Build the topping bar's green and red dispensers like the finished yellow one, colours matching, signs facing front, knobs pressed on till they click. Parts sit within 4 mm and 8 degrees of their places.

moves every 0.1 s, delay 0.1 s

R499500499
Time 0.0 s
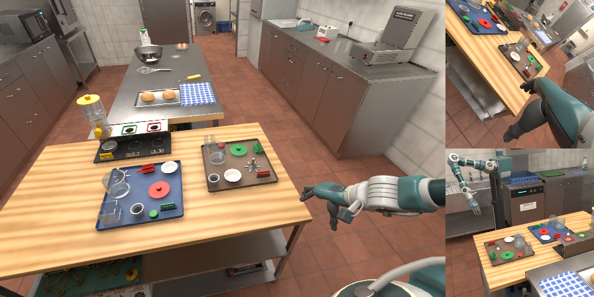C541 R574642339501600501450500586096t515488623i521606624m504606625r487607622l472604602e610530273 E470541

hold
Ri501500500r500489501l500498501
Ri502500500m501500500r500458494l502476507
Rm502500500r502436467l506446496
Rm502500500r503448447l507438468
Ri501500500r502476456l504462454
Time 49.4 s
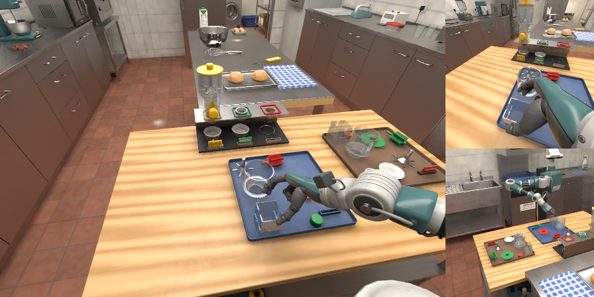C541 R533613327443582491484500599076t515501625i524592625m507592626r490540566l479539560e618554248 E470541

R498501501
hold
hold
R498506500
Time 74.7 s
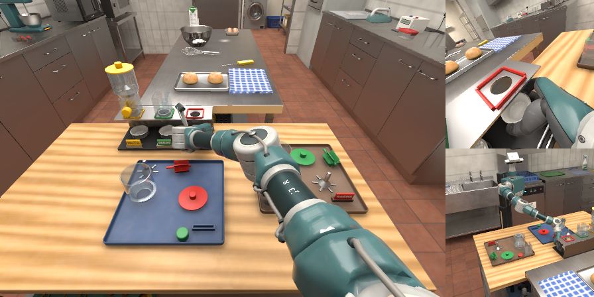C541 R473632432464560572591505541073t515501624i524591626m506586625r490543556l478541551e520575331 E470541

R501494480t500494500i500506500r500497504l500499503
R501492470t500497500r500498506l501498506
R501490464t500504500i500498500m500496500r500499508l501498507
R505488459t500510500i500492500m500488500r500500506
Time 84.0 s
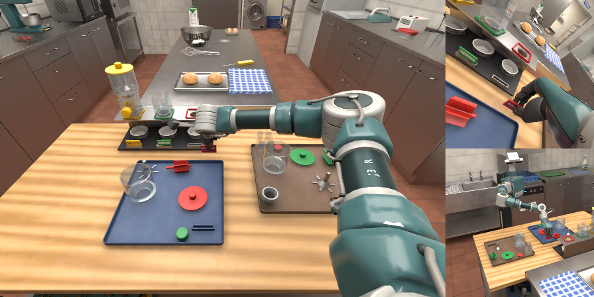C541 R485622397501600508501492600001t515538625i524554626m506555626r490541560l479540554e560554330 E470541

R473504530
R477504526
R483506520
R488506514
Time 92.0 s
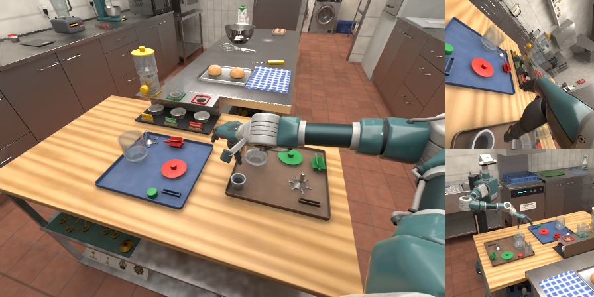C541 R504610377498595530435476572096t515488623i524606624m506606626r490540566l479539560e594553310 E470541

B446446547
B447446547
B448447546
B449448545
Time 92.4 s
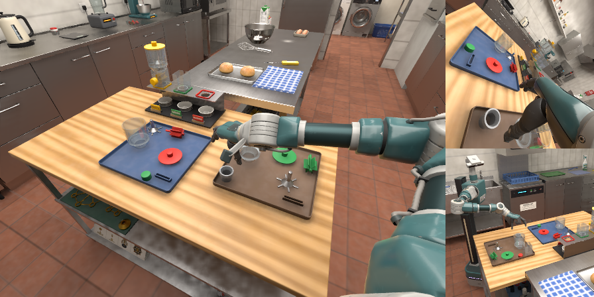C541 R503610377498595530435476572096t515488623i524606624m506606626r490540566l479539560e594553310 E470541

B450450544
B452452542
B454455540
B457458537
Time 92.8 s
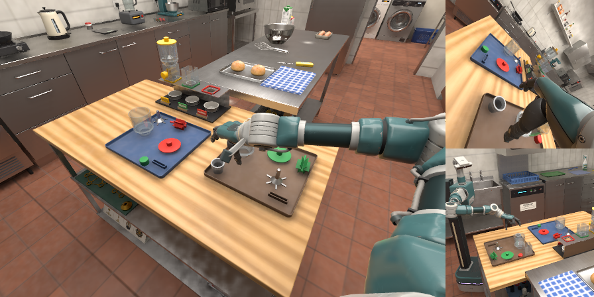C541 R503610377498595530435476572096t515488623i524606624m506606626r490540566l479539560e593553310 E470541

B461461534
B464465531
B468469528
B471473525
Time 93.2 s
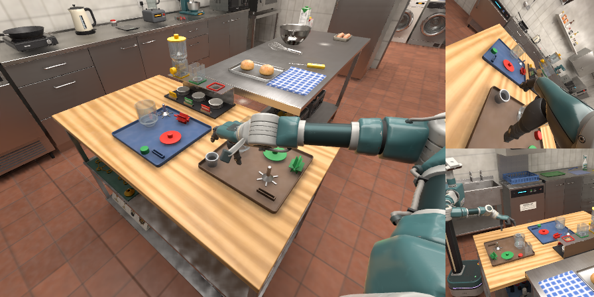C541 R503610377498595530435476572096t515488623i524606624m506606626r490540566l479539560e593553310 E470541

B476477521
B480481517
B485486513
B490490509
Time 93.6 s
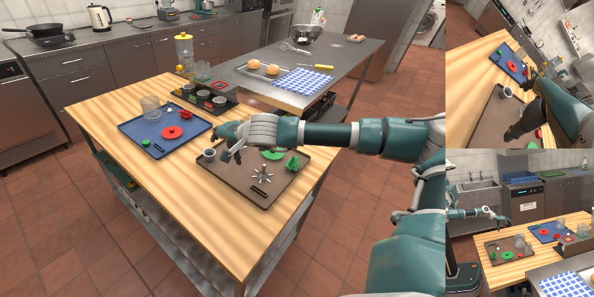C541 R503610377498595530435476572096t515488623i524606624m506606626r490540566l479539560e593553310 E470541

B495495504
B503499503
B514501508
B523501514
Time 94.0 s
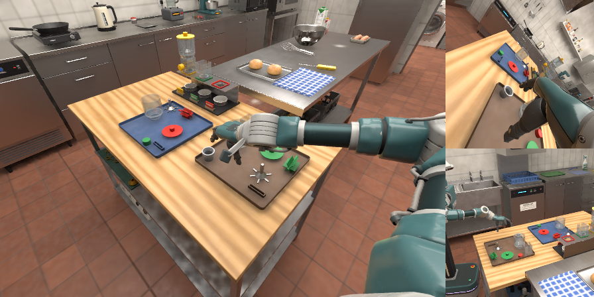C541 R503610377498595530435476572096t515488623i524606624m506606626r490540566l479539560e593553310 E470541

B525501515
B516500510
hold
hold
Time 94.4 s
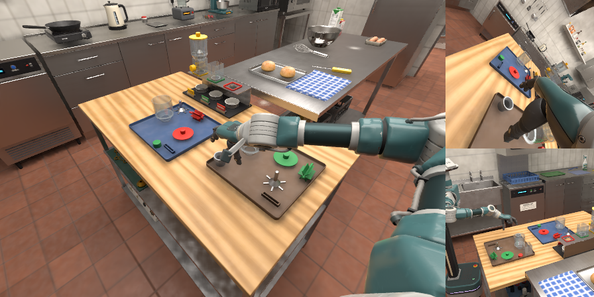C541 R503611376498595530435476572096t515488623i524606624m506606626r490540566l479539560e594552308 E470541

hold
hold
hold
hold
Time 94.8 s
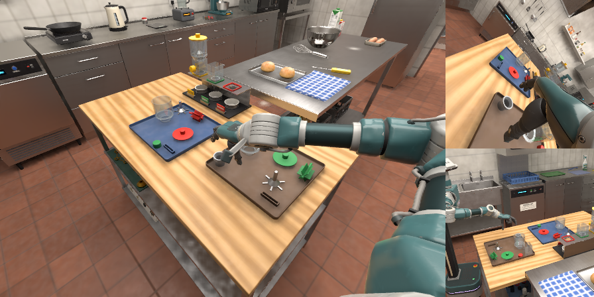C541 R503610377498595531435475572096t515488623i524606624m506606626r490540566l479539560e593553310 E470541

hold
hold
R506499499496512502500
R512499501491525505500
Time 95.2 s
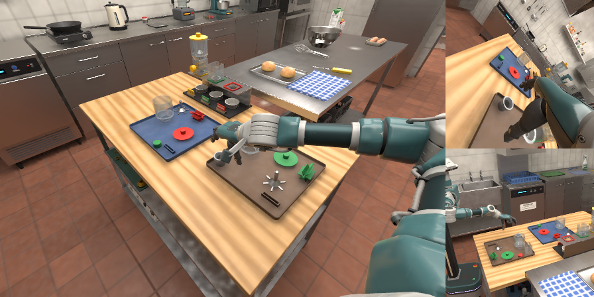C541 R503610376498595530435476572096t515488623i524606624m506606626r490540566l479539560e594553309 E470541

R516499501489530506500
R517499501490531506500
R517498501490531505500
R517497501489531505500
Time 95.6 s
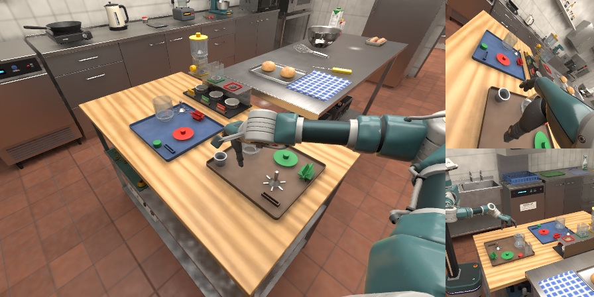C541 R510610377499598517469483594096t515488623i524606624m506606626r490540566l479539560e592553311 E470541

R517497501489531506500
R517497501490531506500e494495505
R518497500489530505500e492493506
R519497501489530505500
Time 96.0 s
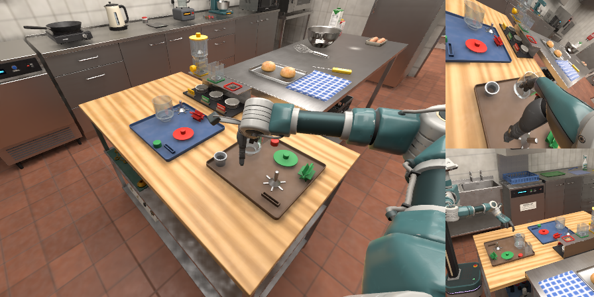C541 R517610377494600503515498599096t515488623i524606624m506606626r490540566l479539560e590551313 E470541

R519497501489530505500
R519497500489531505500
R519497500489531505500
R519498500490531505500
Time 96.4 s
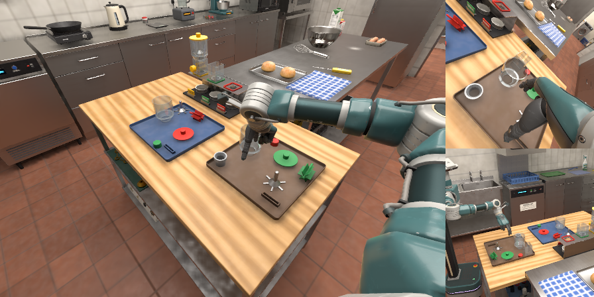C541 R525609377485598491555516582096t515488623i524606624m506606626r490540566l479539560e588550315 E470541

R520498499490530505500
R520498499489530505500
R520497499489530505500
R520498499489531505500
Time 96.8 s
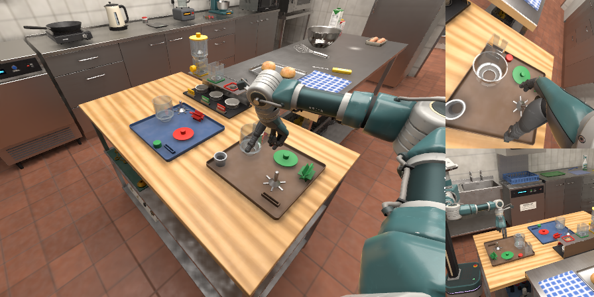C541 R532608377471595486582532547096t515488623i524606624m506606626r490540566l479539560e587550315 E470541

R521499498489531505500e500497499
R521499498490530505500e501499499
R521498498490530505500e502500498
R522500497489531505500e501503500
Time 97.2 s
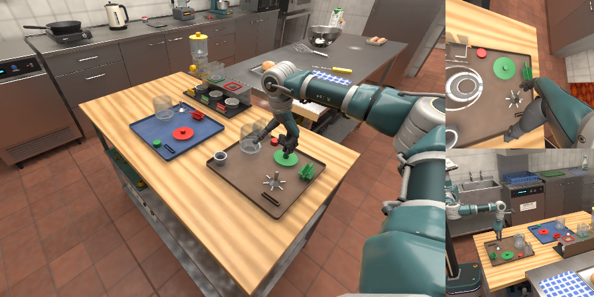C541 R540607377458590488590543502096t515488623i524606624m506606626r490540566l479539560e587549315 E470541

R521501498489531506500
R521503498489530506500
R522505499489530505500
R521506499489530505500
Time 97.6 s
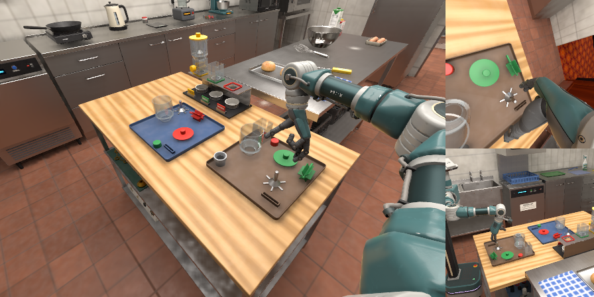C541 R549608377446584495577547456096t515488623i524606624m506606626r490540566l479539560e588551314 E470541

R520507499489530505500
R520507500489531505500
R520508500489531505500
R520509500489530505500
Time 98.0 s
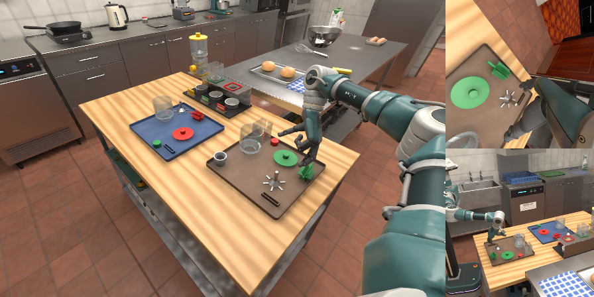C541 R558611378441580507546541421096t515488623i524606624m506606626r490540566l479539560e589553314 E470541

R520510500489530505500
R520510500489530505500
R520510501488530505500
R519511501488530505500
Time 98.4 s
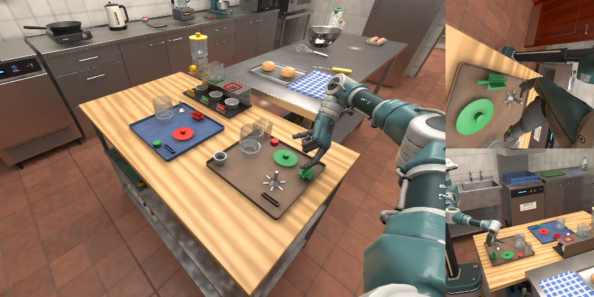C541 R566615379441578520504528404096t515488623i524606624m506606626r490540566l479539560e589556313 E470541

R518512501489531505500
R518513500489530504500
R517514499489529504500
R512514499490525504500
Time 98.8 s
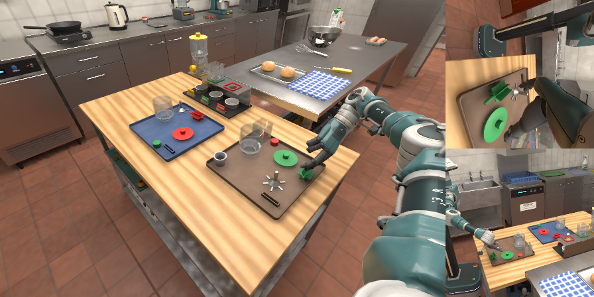C541 R574621381447579532460510409096t515488623i524606624m506606626r490540566l479539560e590560313 E470541

R507509499494516503500
hold
hold
R498498497
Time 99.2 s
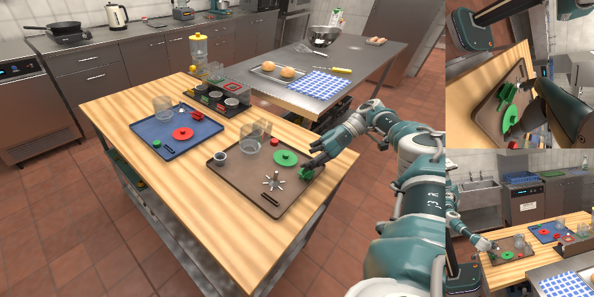C541 R578625382452580536439499421096t515488623i524606624m506606626r490540566l479539560e590563312 E470541

hold
hold
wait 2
R498499497
R497499496
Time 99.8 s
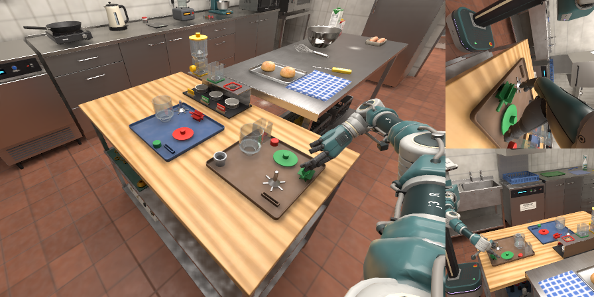C541 R578625382452580536439499421096t515488623i524606624m506606626r490540566l479539560e591563311 E470541

hold
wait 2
Ri499500500m500499500
Ri497500500m499483499
Ri494500500m499454485
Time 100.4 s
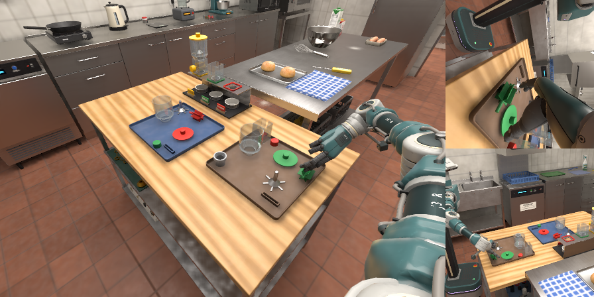C541 R578625381452580536439500421096t515488623i524606624m506606626r490540566l479539560e591563311 E470541

Ri493499500m500443461
Ri494499500m501459453
Rm501483464
Rm501496484
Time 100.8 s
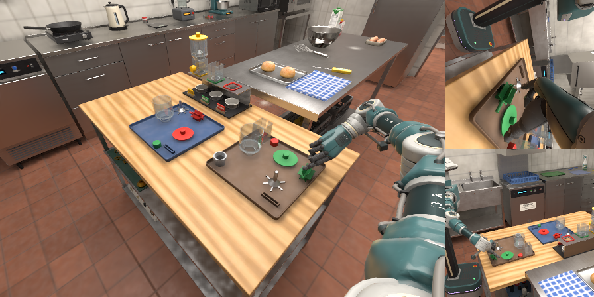C541 R578625381452580536439499421074t515488623i516606624m505547591r490540566l479539560e591563311 E470541

hold
hold
R498500493
R497502488
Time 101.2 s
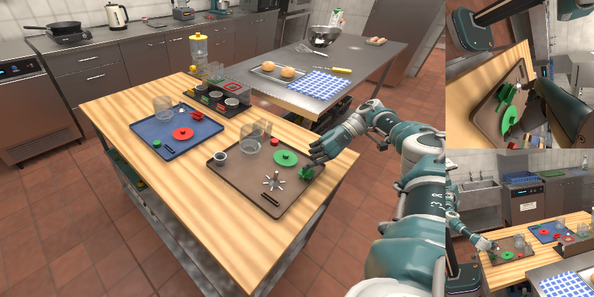C541 R578625381452580536439499421071t515488623i515605624m506543575r490540566l479539560e591563311 E470541

R497505485
R496509486
R497513491
R498516495
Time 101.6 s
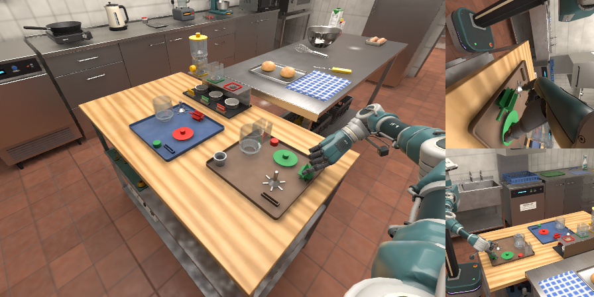C541 R577627377452580537439500421071t515488623i515605624m506543575r490540566l479539560e596562306 E470541

R498515497
R499512497t500502501i500498501e493504507
R500507498t500508501i500492501e493502506
Rt500512501i500489501
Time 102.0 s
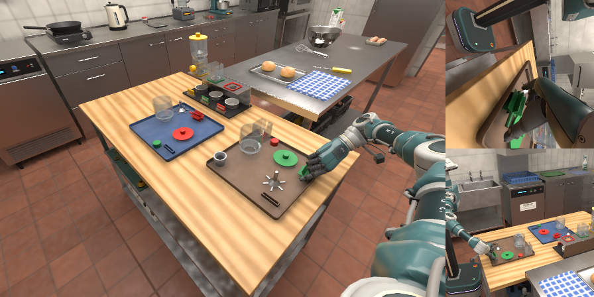C541 R576634376452580536439499421071t515488623i515605624m506543575r490540566l479539560e595563307 E470541

R499500498t500505501i500496501
Rt501508502i500496502m500500498r500500499l500500498
Rt501510503i500490503m500500497r500500497l500500497
Rt501510502i500487503m500500497l501500497
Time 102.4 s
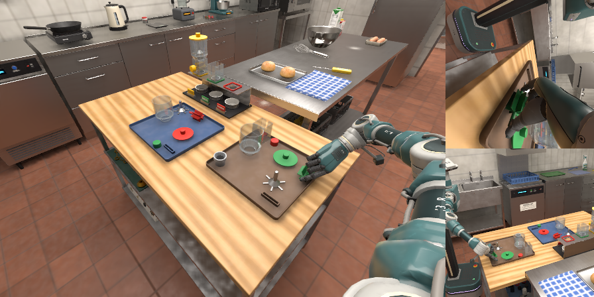C541 R576635376452580537439500421061t514495625i515599625m506543574r490540566l479539560e594563308 E470541

R499500498t500509501m500500497r500500497l501500497
Ri501488502m500500497r500500497
Rm500500497l500500498
Rt499511501m500500497r499500497l500500498
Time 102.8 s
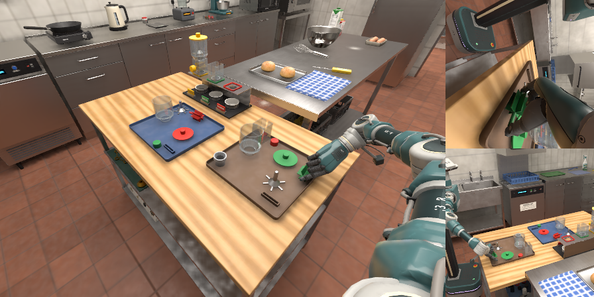C541 R576635376452580536439499421060t515496625i514597626m506544570r491540562l479539556e594563308 E470541

hold
Ri501490502m500500497r500501497l500501498
R499498498
R499490498m500500497r500501498l500501498
R499480499499502500500
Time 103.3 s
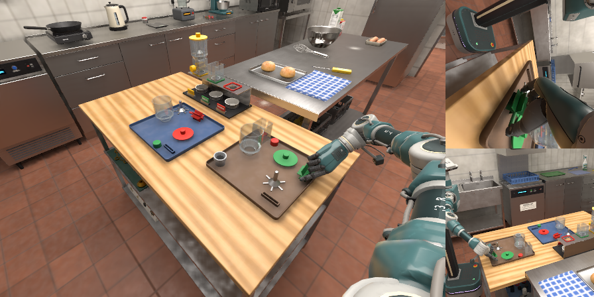C541 R576635376452580536439499421059t514497625i514598626m506544566r490541558l479540553e594563308 E470541

R500474501494510500500
R501473504488519499500t500509501m500501498r500501499l500501499
R499475510485525501500
R497478515485528503500
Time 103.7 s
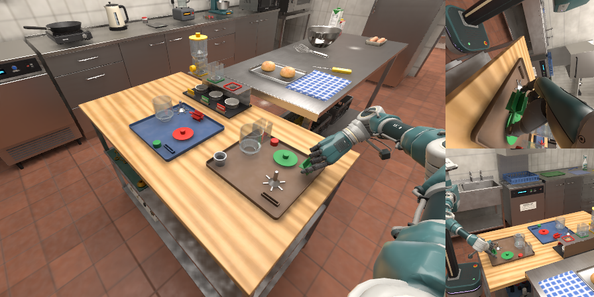C541 R577626377458583535429493430059t514497625i515597626m506544564r490541557l478541552e597560305 E470541

R493482518488530505500t501510502r499502499
R491483518491531507500
R491484516496531508500
R494485513499527507500
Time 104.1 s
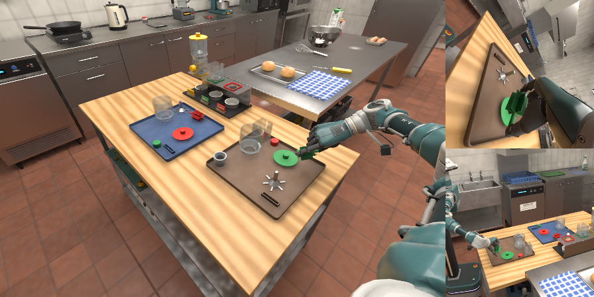C541 R575619385467587535408478468060t514496625i515597626m506545562r490543556l478541551e600559302 E470541

R497490507500517505500
R498495502
hold
R499499499501500500500
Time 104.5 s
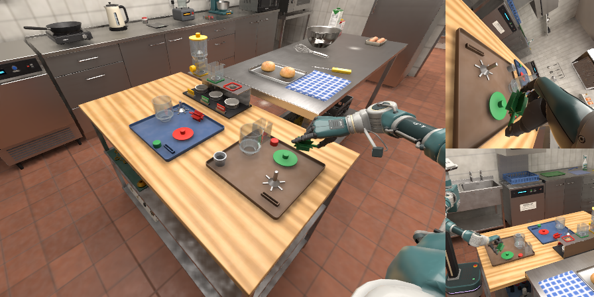C541 R574615389471586542405471493060t515496625i515597626m506545562r490543556l478541551e604558297 E470541

hold
hold
R499495497e498496502
R499487498e498488502
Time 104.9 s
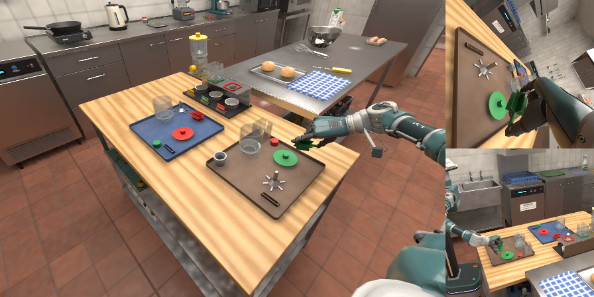C541 R574615389471586543405471493060t515496625i515597626m506545562r490543556l478541551e604558296 E470541

R499479498e498481503
R499473498e499478502
R499470498e499478501
R499474498e499479502
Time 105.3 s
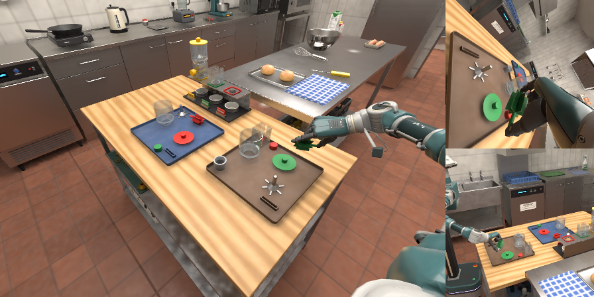C541 R574614389471586543405471493060t515496625i515597626m506545562r490543556l478541551e604558296 E470541

R499478498e498479503
R500479498e498479504
R500478499e498479503
R499479498e498480503
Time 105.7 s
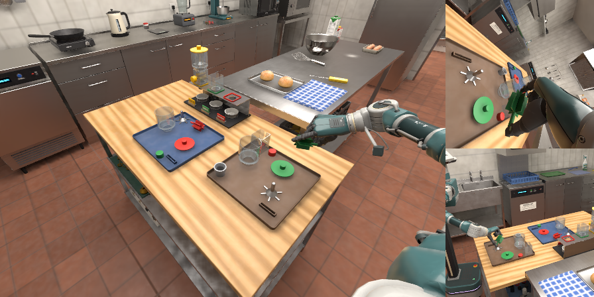C541 R574613389471586543405471493060t515496625i515597626m506545562r490543556l478541551e604558295 E470541

R499483498e497480504
Re497487504
hold
hold
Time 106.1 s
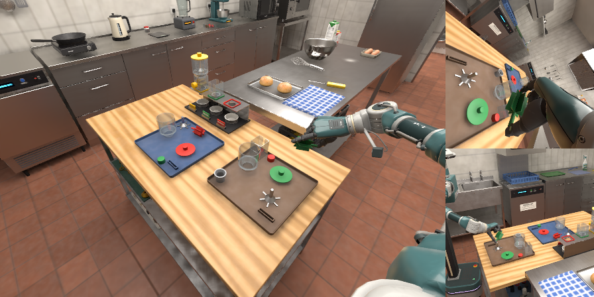C541 R574615389471586543405471493060t515496625i515597626m506545562r490543556l478541551e604558296 E470541

hold
R499497498
B499500500
B492502499
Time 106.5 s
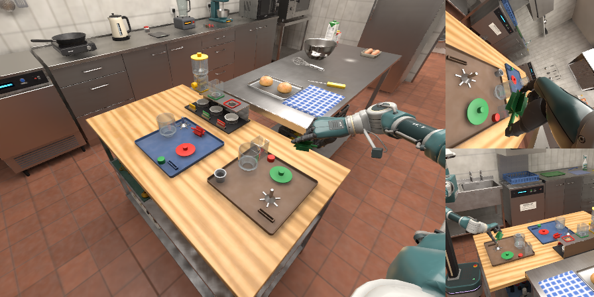C541 R574615389471586542405471493060t515496625i515597626m506545562r490543556l478541551e604558296 E470541

B479507496
B464513492
B453517489
B448518489
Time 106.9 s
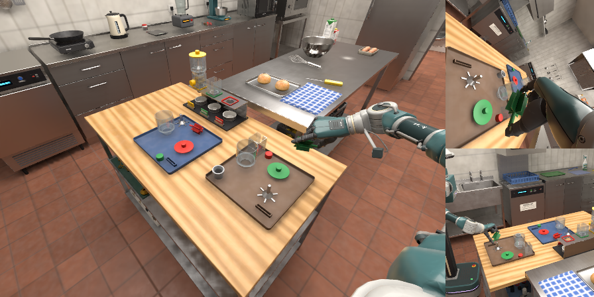C541 R574615388471586542405471493060t515496625i515597626m506545562r490543556l478541551e605557293 E470541

B449517490
B457515492
B471510494
B488505497
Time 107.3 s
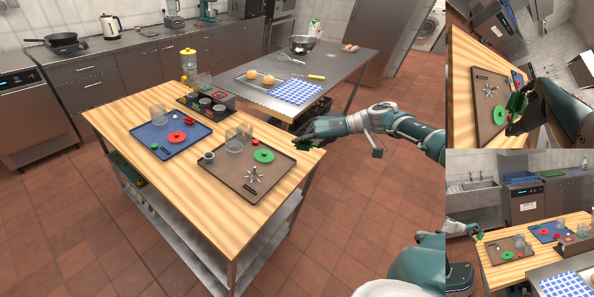C541 R574614390470585543405471493060t515496625i515597626m506545562r490543556l478541551e604558297 E470541

B501501499
B508502500
B511504499
B514506497
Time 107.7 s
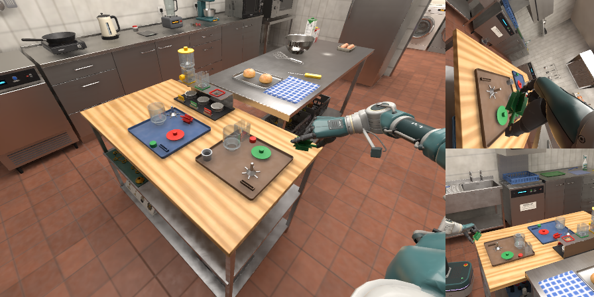C541 R573615390470586542405471493060t515496625i515597626m506545562r490543556l478541551e603558297 E470541

B517508495
B521510494
B525512494
B529514493
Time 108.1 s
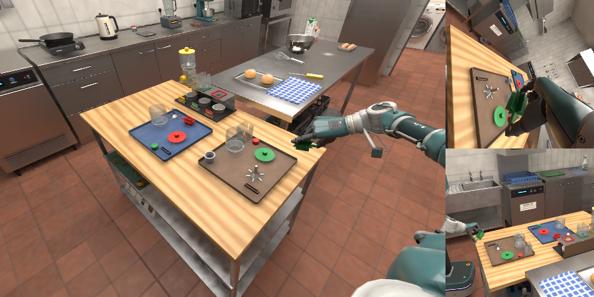C541 R573615389471586543405471493060t515496625i515597626m506545562r490543556l478541551e604558296 E470541

B533515492
B537517491
B541518491
B544520490
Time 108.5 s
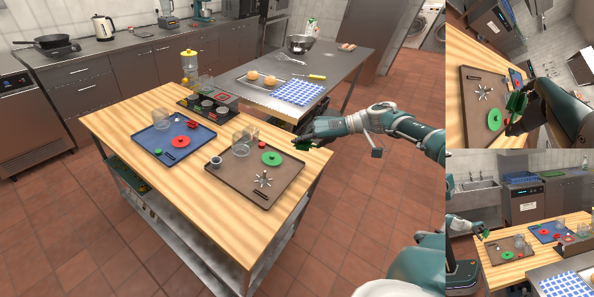C541 R573615389471586543405471493060t515496625i515597626m506545562r490543556l478541551e604558296 E470541

B547521489
B549522488
B552523487
B555524487
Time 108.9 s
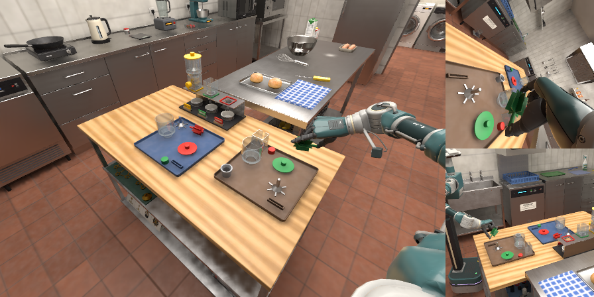C541 R573615389471586543405471493060t515496625i515597626m506545562r490543556l478541551e604558296 E470541

B557526486
B559527486
B560527486
B562527486
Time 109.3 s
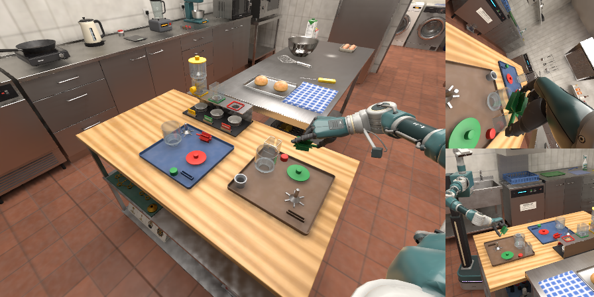C541 R573615389471586542405471493060t515496625i515597626m506545562r490543556l478541551e604558296 E470541

B563528485
B565529484
B566529484
B566529485
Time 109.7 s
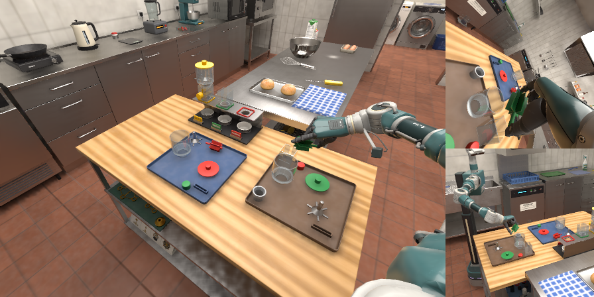C541 R574615389471586542405471493060t515496625i515597626m506545562r490543556l478541551e604558296 E470541

B566529485
B565530484
B565529484
B564529484
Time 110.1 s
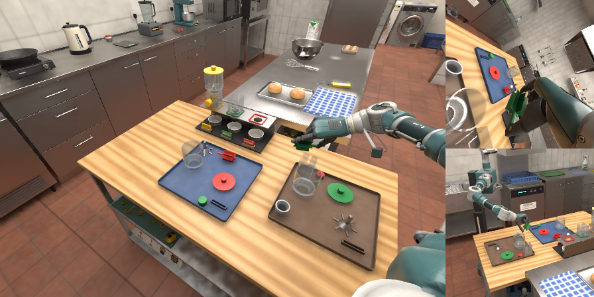C541 R574615389471586542405471493060t515496625i515597626m506545562r490543556l478541551e604558296 E470541

B564528485
B563528485
B562527486
B559527486
